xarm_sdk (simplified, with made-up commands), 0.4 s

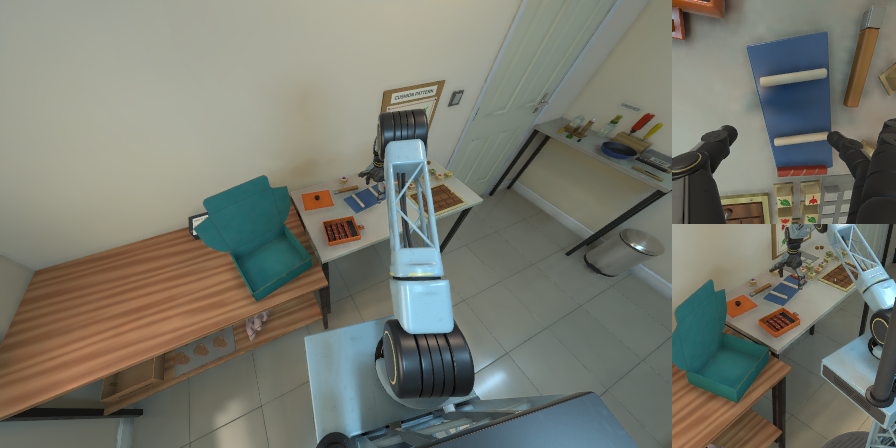R 883 -221 89, 7 1 -100, 99 12 7, 123, tips 0 -76 176, 30 124 157, 0 70 178, -30 122 160. Camera 15 187 918, 63 -14 -77, -22 -98 0
arm.set_servo_cartesian([883.0, -221.2, 89.2, 176.1, -0.2, 97.0])
arm.set_gripper_position(685)
arm.move_thumb(0.0, -75.7, 176.3)
arm.move_index(30.3, 124.3, 157.4)
arm.move_middle(0.0, 70.3, 178.2)
arm.move_ring(-30.3, 121.6, 159.8)

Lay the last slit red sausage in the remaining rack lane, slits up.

arm.set_servo_cartesian([926.6, -297.8, 84.1, 178.7, -0.2, 99.1])
arm.set_gripper_position(675)
arm.move_thumb(0.0, -73.3, 177.2)
arm.move_index(30.3, 125.0, 156.5)
arm.move_middle(0.0, 71.1, 178.2)
arm.move_ring(-30.3, 124.9, 156.8)
